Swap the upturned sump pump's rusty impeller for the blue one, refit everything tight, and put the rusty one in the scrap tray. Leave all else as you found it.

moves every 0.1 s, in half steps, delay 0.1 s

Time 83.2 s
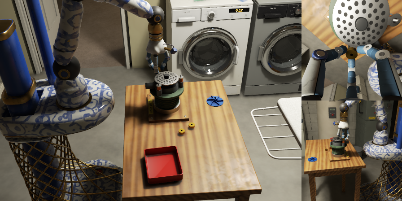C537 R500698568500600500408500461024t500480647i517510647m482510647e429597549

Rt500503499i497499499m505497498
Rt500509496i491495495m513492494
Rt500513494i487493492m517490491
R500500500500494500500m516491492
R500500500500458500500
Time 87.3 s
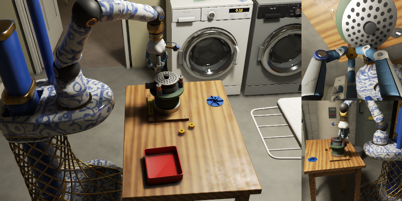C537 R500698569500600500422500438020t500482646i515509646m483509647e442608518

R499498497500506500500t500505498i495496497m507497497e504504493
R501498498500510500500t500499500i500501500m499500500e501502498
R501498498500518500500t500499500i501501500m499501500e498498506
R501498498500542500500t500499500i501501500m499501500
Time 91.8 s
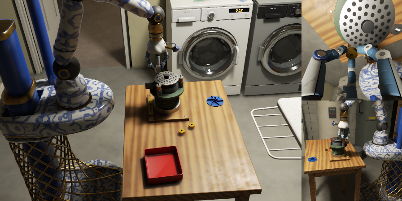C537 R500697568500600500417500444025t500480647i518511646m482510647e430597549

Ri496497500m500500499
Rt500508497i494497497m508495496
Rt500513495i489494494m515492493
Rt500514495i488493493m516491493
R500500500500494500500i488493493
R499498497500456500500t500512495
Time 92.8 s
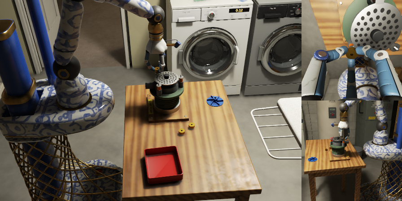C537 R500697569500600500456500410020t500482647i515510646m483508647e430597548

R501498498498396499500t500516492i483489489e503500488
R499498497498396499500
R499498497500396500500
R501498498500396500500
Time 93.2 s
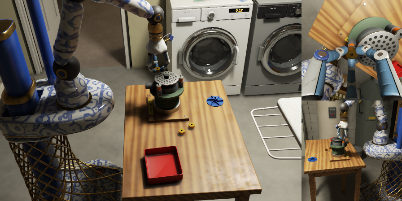C537 R500697569500600500533500406020t500482647i515509646m484508646e430597546

R501498498500396500500
R501498498499396502500
R501498498500394500500
R501498498500396500500
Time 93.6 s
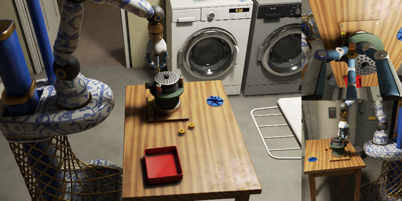C537 R500697569500600500591500458020t500482647i515509646m484508646e431597545

R501498498498396499500
R501498498498396499500
R501498498500396500500e505504484
R501498498500396500500
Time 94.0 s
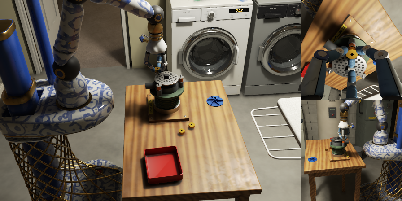C537 R499697568500600500594500535020t500482646i516509646m484509646e431597543

R501498498500396500500
R500498500499396502500
R500496500499396502500
R500496500500396500500
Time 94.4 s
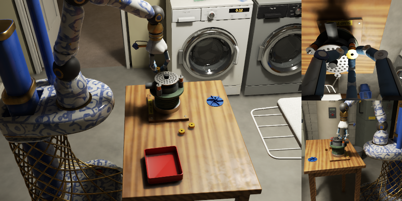C537 R500697568500600500540500592020t500483646i516509646m484509646e432598540

R500496500500396500500e507504478
R500496500500396500500
R500496500500396500500
R500496500500398500500
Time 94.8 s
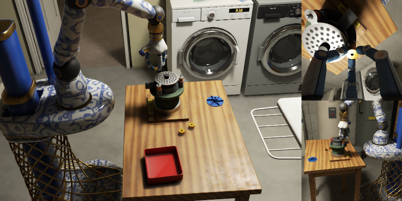C537 R500697568500600500462500593020t500483646i516510646m484509646e434599536

R500494500500398500500
R498494499498396499500e511510467
R498494499498396499500
R499494497500396500500
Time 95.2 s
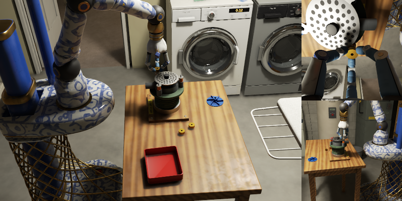C537 R500697569500600500408500538020t500483646i516510646m484509647e436601530

R499494497499396502500t500515493i482488489m521491489
R499494497499396502500e527532446
R499492497500404500500e541552424
R499494497500442500500e533544440
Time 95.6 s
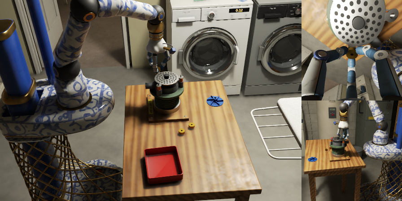C537 R500697569500600500408500461020t500483646i515509646m484509647e441606520

R501498498500482500500
hold
R499500497
R499498497
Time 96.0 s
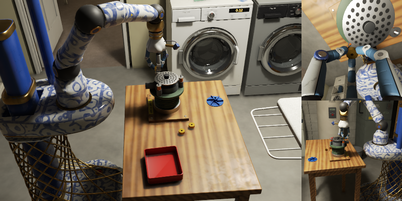C537 R500696569500600500422500438020t500483647i516509646m484509647e445612512

R499482497e501506491
R500464500e505512484
R495460511500508500500t500513495i484490491m517492491e506510490
R491472522500522500500t500511495i486491492m515493492e508502503
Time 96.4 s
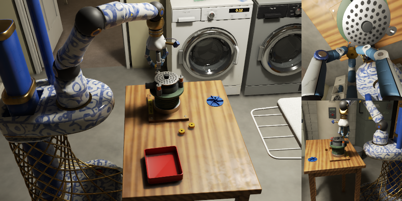C537 R500692568500600500422500438020t500483646i516509646m485510647e445613510

R486510534500558500500t500513494i483490490m517491491e505488527
R484552540500590500500t500514493i481490489m518490489e498472556
R485566543502604501500t500515493i480489488m519489489e493466571
R485566538502608501500
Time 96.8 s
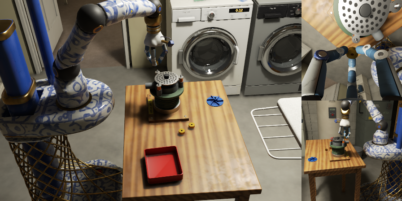C537 R497694575500600499403500474020t500483647i516509646m485510647e446611516

R486564534501608498500
R488566535501606498500
R484576540503590499500
R485588543503570499500
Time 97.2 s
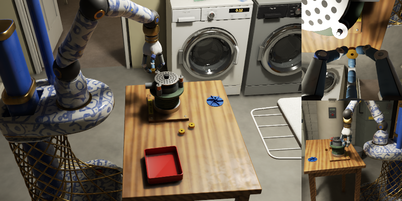C537 R494709583500600499415500553020t500483647i516509646m485509647e447606531

R485596543501542498500
R486596541
R488582530
R494564517
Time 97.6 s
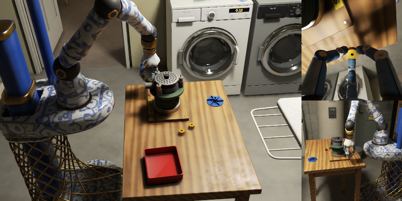C537 R491730593500600499438500579020t500483647i516509646m485509647e458613542

R497544508
R499528502
R498512499
Rt500510495i486493492m513493493
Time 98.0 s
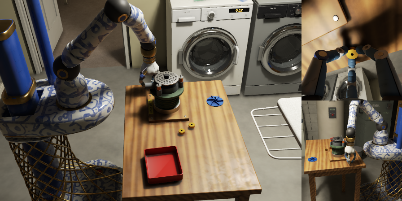C537 R490741595500600500438501578020t500483647i516509646m485509646e465618547

R500502500t500512495i484492491m515492492
Rt500513494i482491490m517491491
Rt500511495i485492492m514492493
Rt500504499i495497498m505497498
R500500500t500499500i501500500m499500500
Rt500498500i501501500m499501500
Rt500498500i501501500m498501500
Rt500498500i502501500m498501500
Rt500494500i505503500m495503500
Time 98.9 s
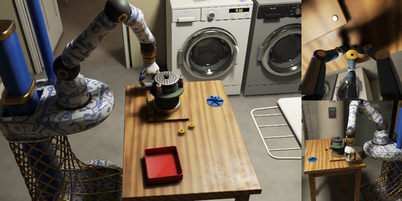C537 R490742595501600500438501578025t500480647i518511646m482510647e465618547

Rt500493500i507504500m494503500
R500496500i504503501
R498482499
R499462497500504500500e484484480
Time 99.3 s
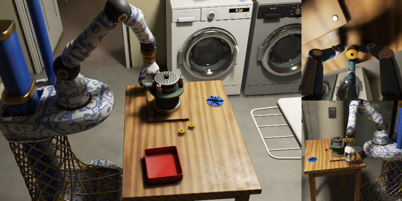C537 R490741595500600500438501578038t500473647i524514647m477513647e464618547

R502438494500524500500e466470479
R505420489502548501500
R508412484501574503500
R512412477499594502500
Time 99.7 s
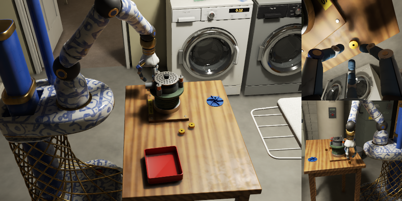C537 R491726593501600500460500592038t500473647i524514647m476514647e457611543

R516416470500602500500
R517420461500604500500
R521424456502602501500
R527426451502598501500
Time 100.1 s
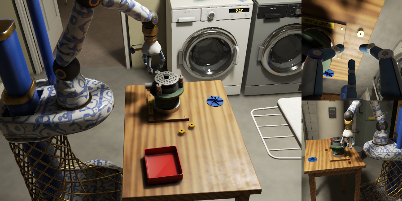C537 R494708586501600500536500593038t500473647i524514647m476514647e441602544

R532424438499578502500
R536424428499552502500
R541432420500528500500
R542448415
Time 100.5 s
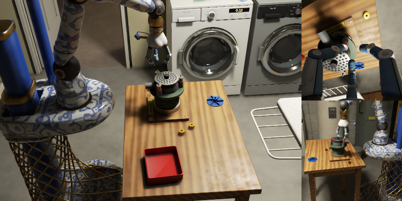C537 R501691572500600501578499563039t500473647i524514647m476514647e431598544

R538476425
R530504441
R520520465
R507524485
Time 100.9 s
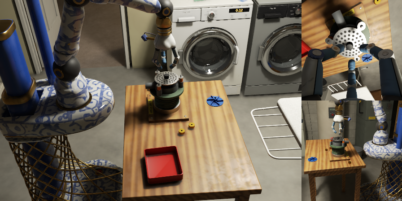C537 R509687557500600501578499562038t500473647i524514647m476514647e432598540

R500516496
hold
hold
hold
R500512500t500506500i495496500m505497500
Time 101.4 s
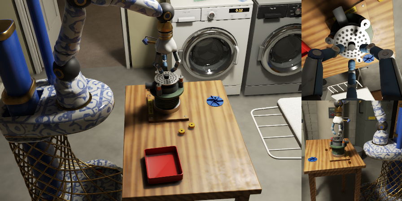C537 R509690556500600500578500562038t500473647i524514647m476514647e434599539

R500524500
R500530500t500506500i495496500m505497500
R500528500t500506499i494497499m505497499
R500522500t500506500i494497500m505497500
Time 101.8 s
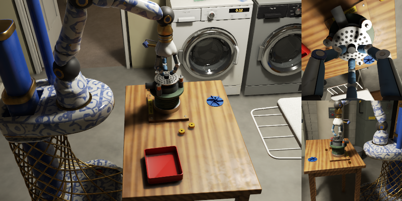C537 R509695556500600500578500562028t500478647i519511647m481511647e436600538

R500516500t500506500i495497500m505497500
R498508499t500501500i495497500m504498500
Rt500503499i496498498m504498498
Rt500508495i489493493m511494493
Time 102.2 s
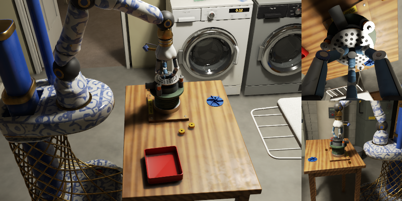C537 R509698556500600500578500562018t500484647i515509648m484509647e437600538

Rt500515493i482490489m518490489
Rt500515492i481489488m519489488
hold
hold
hold
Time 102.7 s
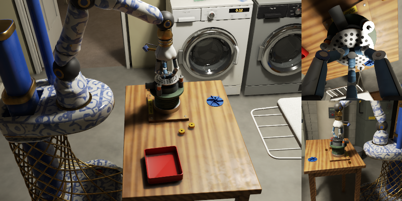C537 R509698556500600500578500562015t500485646i513507646m485508646e437600538

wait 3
R500496500
R500480500
R502458501
R502432504
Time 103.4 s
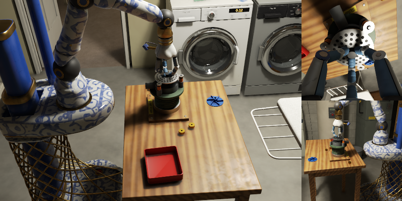C537 R509695556500600500578500562015t500485646i513507646m485508646e436600538

R510420511e487496501
R533452538499498502500i481491488
R559500564499496502500
R572534577500492500500
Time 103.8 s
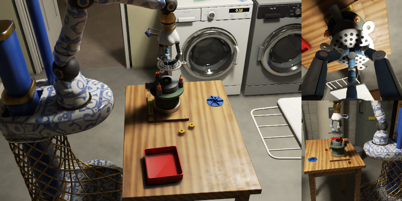C537 R514683561500600500578500563015t500485646i513508646m485508646e436600539

R566550575501490498500
R560560569501490498500
R558568565501490498500
R552578559501490498500
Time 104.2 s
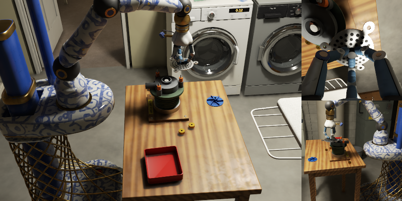C537 R529695577499600499573501568015t500485646i513508646m485508646e456611542

R548584552501490498500
R540592545501490498500
R533598538501490498500
R525602528501490498500
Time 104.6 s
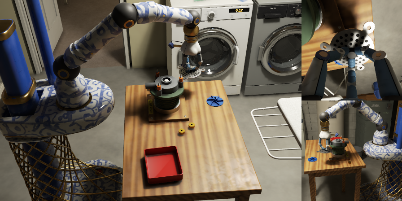C537 R539714588499600499568501574015t500485646i513508646m485508646e471625548

R519602519502492497500
R511590512502494497500
R503574507
R502552501
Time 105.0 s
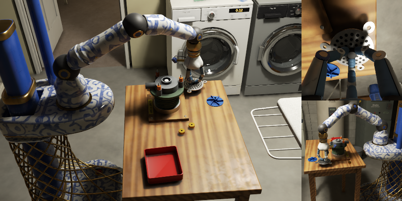C537 R542735592500600500564500577015t500485646i513508646m485508646e479637553

R500532500
R500514500
hold
hold
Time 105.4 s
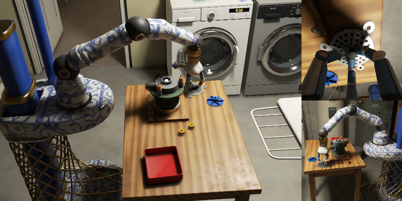C537 R542741592500600500564500577015t500485646i513508646m485508646e481641553

Rt500507497i490495495m510495495
Rt500499500i499500500m501500500
R500500500i501500500m499500500
Rt500498500i501501500m499500500
Rt500498500i501501500m498501500
Rt500498500i502501500
Rt500493500i507504500m494504500
R498496499i506503500m495503500
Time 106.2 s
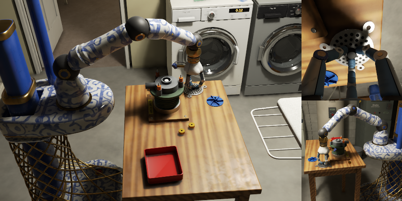C537 R542741592500600500564500577022t500481646i516509647m482510646e481641553

R498482499m497502500e498494492
R498462499i502501500
R496436495
R489416488500498500500
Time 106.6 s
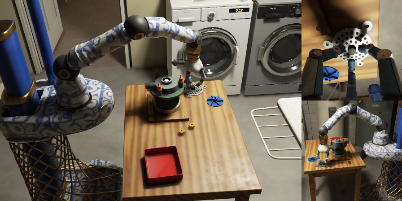C537 R542735591500600500564500577033t500476646i521512647m478512646e480639552

R480408476
R471410463499496502500
R462418455499496502500
R457424449499496502500
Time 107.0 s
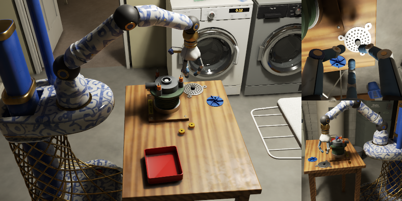C537 R537716585501600500562499579033t500476646i521512647m478512646e472626547

R450430440499496502500
R446436435499496502500
R443444433499496502500
R442450430499496502500
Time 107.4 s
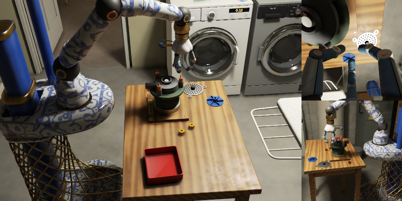C537 R526701572501600500560499580033t500476646i521512647m478512646e458612540

R442458428499496502500
R438464425499496502500
R436474422501496503500e425466488
R437486424501496503500
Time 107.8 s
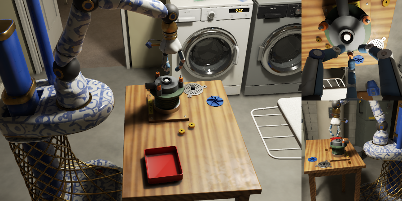C537 R513692557501600500557499582033t500476646i521512647m478512646e440602536

R446504432
R458518447499498502500
R474526467
R489526484
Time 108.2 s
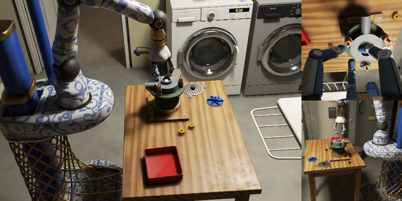C537 R502693544501600500555499583033t500476646i521512647m478512647e427597536

R496516495499500502500
hold
R500500500
hold
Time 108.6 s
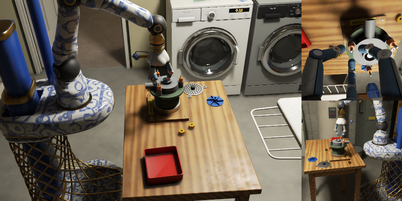C537 R501696542500600500555500583033t500476646i521512647m478512647e427597536

R500502500t500502500i497499500m502499500
R500510500t500504500i496497500m504498500
R500520500i496497500m504498500
R500528500t500504500i496497500m504498500
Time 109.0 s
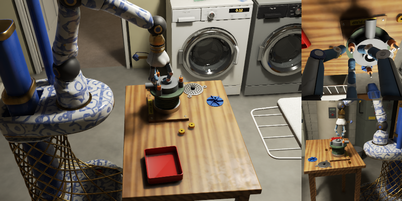C537 R501698542500600500555500583028t500478646i519511647m480511647e428598535

R500530500t500504500i495498500m504498500
R500522500t500504500i495498500m504498500
R500514500t500504500i495498500m504497500
Rt500504500i495497500m504497500
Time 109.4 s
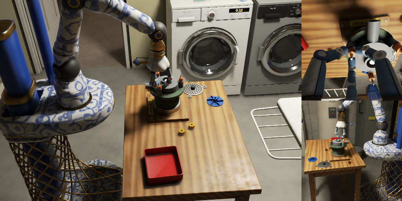C537 R501703542500600500555500583018t500483646i514508647m485509647e431599533

R500502500t500504500i495497500m504497500
Rt500501500i498499499m502499499
Rt500505497i492495495m508496495
Rt500511494i485491490m515492490
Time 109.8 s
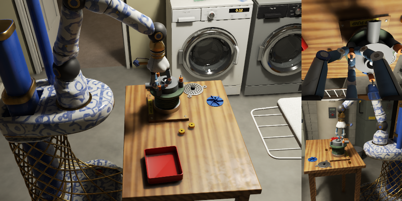C537 R501704542500600500555500583013t500485647i512507647m487507647e431599533

Rt500514492i481489487m519490488
hold
Rm517491490
hold
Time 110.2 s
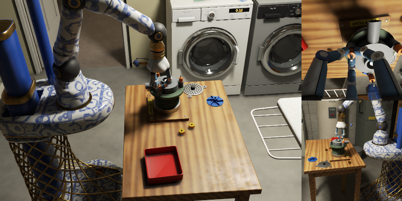C537 R501704542500600500555500583010t500486645i511507646m488506645e431599533

hold
Ri483489488
R500496500
R500482500
R501466498
R500444496
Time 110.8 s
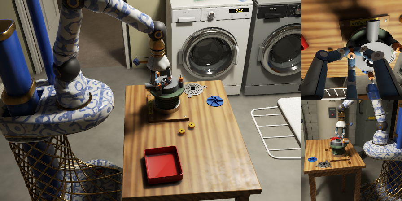C537 R501701542500600500555500583010t500486645i510507646m488506645e430598534

R502436485500502500500
R510474459500508500500
R518528434500514500500
R522560428500518500500
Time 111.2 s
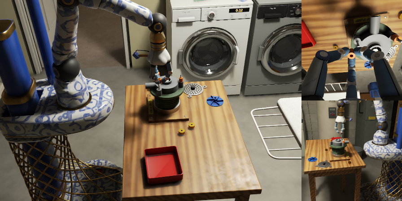C537 R502694536500600500559500581010t500486645i511507646m488506645e427597535

R517570435500520500500
R516578441500522500500
R515582446498524499500e544532452
R514584452498524499500
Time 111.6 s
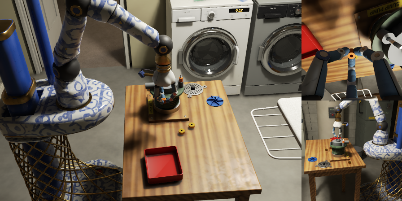C537 R506710522499600501571500571010t500486645i511507646m488506645e436602526

R512586458499522497500
R510588466499520497500
R507586474498518499500
R504574486500512500500
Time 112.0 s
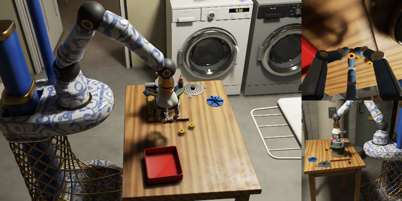C537 R508730513500600500581500558010t500486645i511507646m488506645e446611517

R502560494
R499542497498502499500
R500524500
R501510503
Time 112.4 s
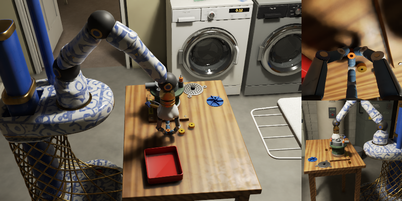C537 R508741512500600500584500555010t500486645i511507646m488506645e454617514

R500504500
hold
hold
R500500500t500510495i487491492m513494493
R500498500t500503499i495497498m504498498
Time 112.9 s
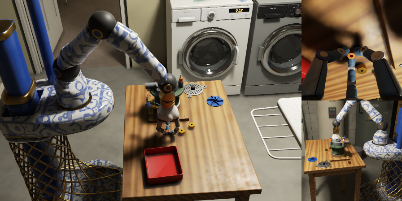C537 R508742512500600500584500555010t500486645i511506646m488506645e455618514

Rt500499500i501500500m499500500
Rt500499500i501501500m499501500
Rt500498500i501501500m499501500
Rt500498500i502501500m499501500
